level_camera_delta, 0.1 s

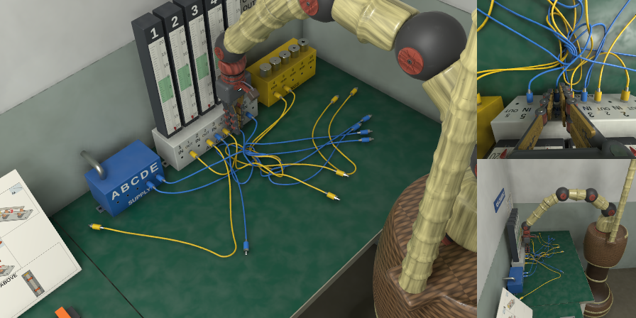R -78 1127 1161, -2 100 1, -71 0 -70, 12. Base. Camera 1186, -5 74 67, 100 6 0

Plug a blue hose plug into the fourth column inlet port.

R500501500502500502488 B500500500
